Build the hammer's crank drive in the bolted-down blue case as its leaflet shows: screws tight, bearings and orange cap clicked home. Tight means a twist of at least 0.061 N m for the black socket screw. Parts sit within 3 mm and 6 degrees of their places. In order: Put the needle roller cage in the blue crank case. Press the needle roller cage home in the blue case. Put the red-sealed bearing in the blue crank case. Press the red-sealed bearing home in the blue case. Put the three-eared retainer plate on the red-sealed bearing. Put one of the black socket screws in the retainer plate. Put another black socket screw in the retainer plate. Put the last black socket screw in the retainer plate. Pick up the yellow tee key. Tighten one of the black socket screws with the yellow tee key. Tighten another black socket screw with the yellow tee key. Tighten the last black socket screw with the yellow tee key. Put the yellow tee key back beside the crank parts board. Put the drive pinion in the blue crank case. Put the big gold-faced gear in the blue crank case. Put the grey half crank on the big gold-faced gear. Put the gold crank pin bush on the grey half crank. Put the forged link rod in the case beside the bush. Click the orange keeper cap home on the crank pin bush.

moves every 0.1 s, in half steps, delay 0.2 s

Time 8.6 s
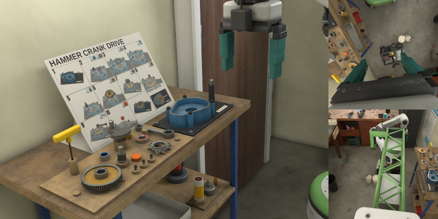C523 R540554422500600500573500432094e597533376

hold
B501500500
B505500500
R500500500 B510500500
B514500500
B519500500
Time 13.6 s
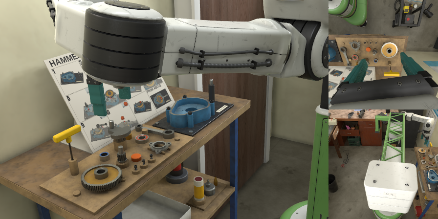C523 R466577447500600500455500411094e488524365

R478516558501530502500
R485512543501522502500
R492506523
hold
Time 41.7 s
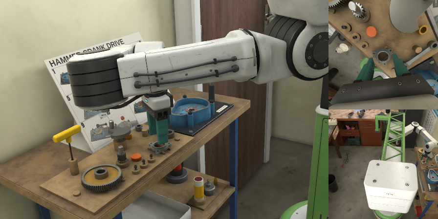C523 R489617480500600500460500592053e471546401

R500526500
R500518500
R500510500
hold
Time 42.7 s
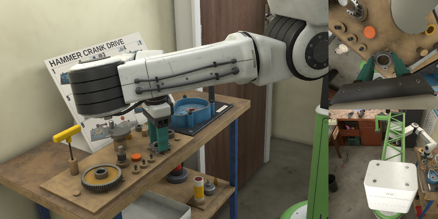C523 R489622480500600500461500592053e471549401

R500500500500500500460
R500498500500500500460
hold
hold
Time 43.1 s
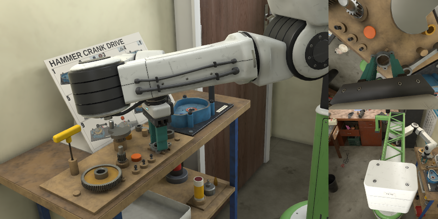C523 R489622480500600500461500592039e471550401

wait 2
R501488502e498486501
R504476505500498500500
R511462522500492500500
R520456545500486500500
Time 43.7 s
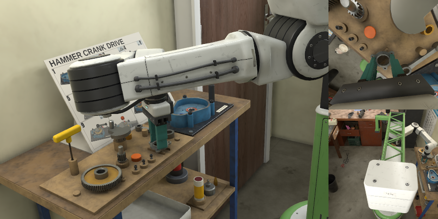C523 R489621480500600500460500592038e471548401

R531462569500480500500
R538474583500478500500e492486595
R542480588500478500500
R541482591500478500500
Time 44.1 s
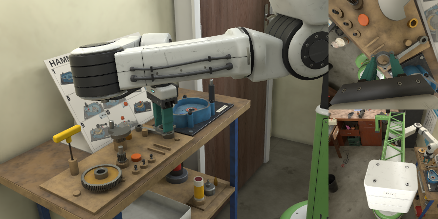C523 R494613491500600500450500586038e469545411

R541484591500478500500
R544486592500478500500
R544488592501478502500e522496598
R541494591501478502500e527492594
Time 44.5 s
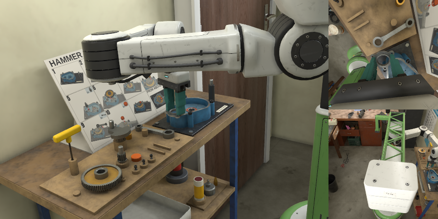C523 R503609511500600500436500577038e470544433

R539508588500478500500e533500593
R538522579502480499500
R527536557503482500500
R515542531501486502500
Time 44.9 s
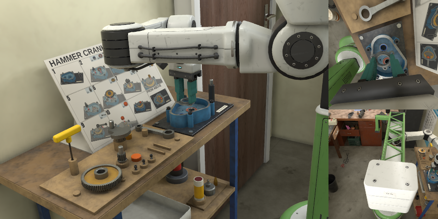C523 R511609528500600499426501567038e476544454

R505532514
R501514504
R500504500
hold
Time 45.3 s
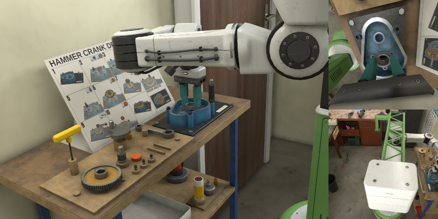C523 R515617537500600500419500559038e480549462

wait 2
R500500500
R500504500
R500508500
R500510500
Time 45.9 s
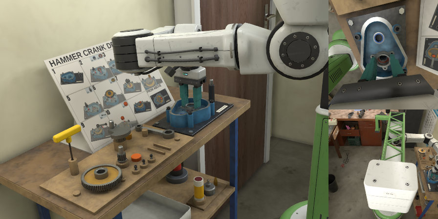C523 R515617536500600500419500559038e480549462

R500510500
hold
R500504500
hold
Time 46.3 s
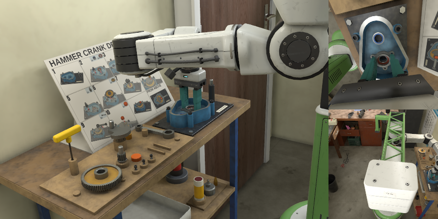C523 R515619536500600500419500559038e481550462

hold
R500500500
hold
hold
hold
R500500500500500500510
R500500500500500500507
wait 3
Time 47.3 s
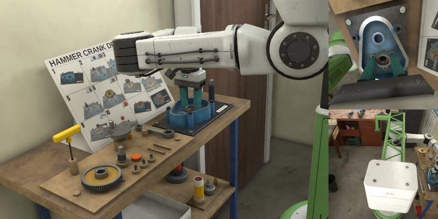C523 R515619537500600500420500559045e481551462

hold
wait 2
R502486499500500500476
R498472494
R487462472
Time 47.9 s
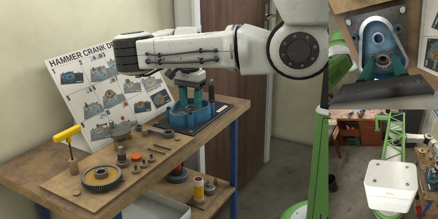C523 R515619537500600500419500559045e481551462

R477460445
R468472422e465482421
R461490409e466486409
R458498405e470496401
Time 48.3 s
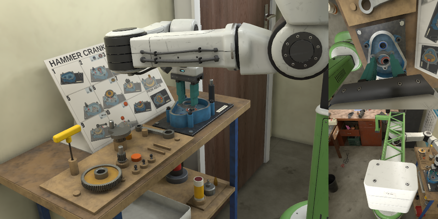C523 R512611528499600500420499559038e477547456

R457500403e475498394
R458500402e481494392
R460500403e487494391
R460500403e495494390
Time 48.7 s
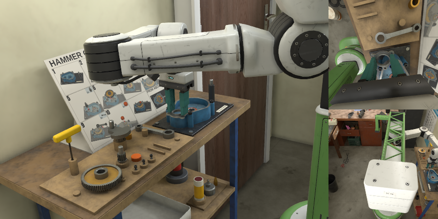C523 R503611508500600500419499559038e471546435

R458498405e503496392
R460500403e509496387
R460502403e517496391
R460506408e522496395
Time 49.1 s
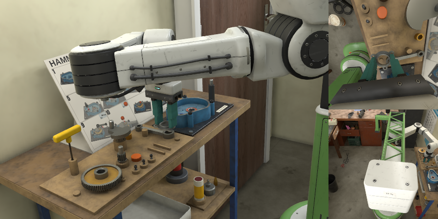C523 R493611487500600500420499559038e469545411

R465510417e526500407
R474522440e522508435
R484528465e513510461
R494518485
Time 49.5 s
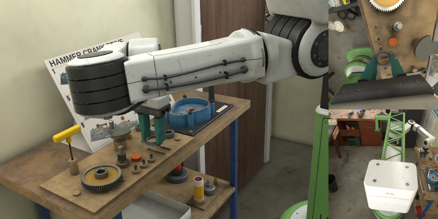C523 R485613468500600500419500559038e474544389

hold
R500500500
hold
R500502500
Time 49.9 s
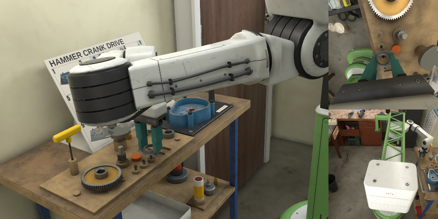C523 R484616465500600500420500559038e476546384

R500512500
R500524500
R500526500
R500520500
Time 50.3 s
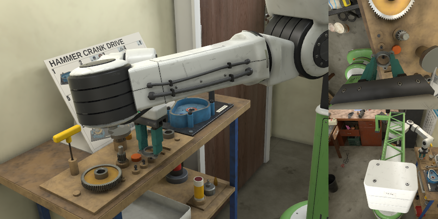C523 R484618465500600500419500559038e476546384

R500510500
hold
hold
hold
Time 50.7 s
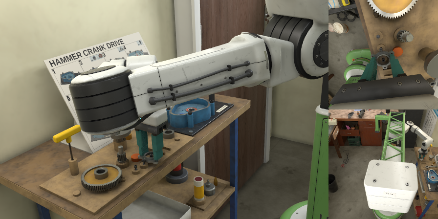C523 R484622465500600500420500559038e476549384

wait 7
R500490500
R500478500
R500472500
R500476500
R500486500
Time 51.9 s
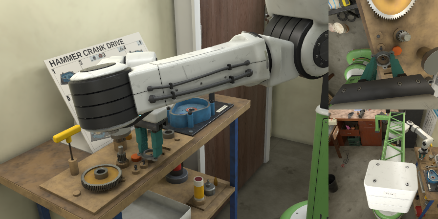C523 R484619465500600500420500559038e476548384

hold
hold
R501512502
R502526503e498508501
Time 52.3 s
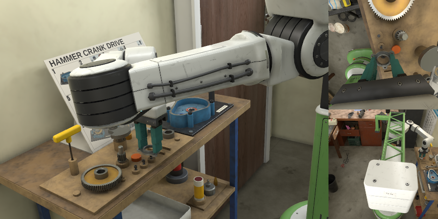C523 R484616465500600500420500559038e476546383

R502526503
R501518502
R500510500
R500504500
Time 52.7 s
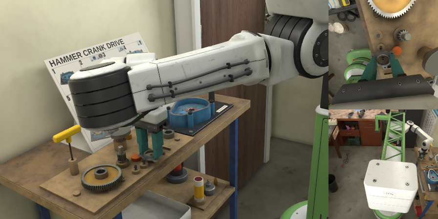C523 R484621465500600500420500559038e476548384

hold
hold
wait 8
R500488500
R500478500
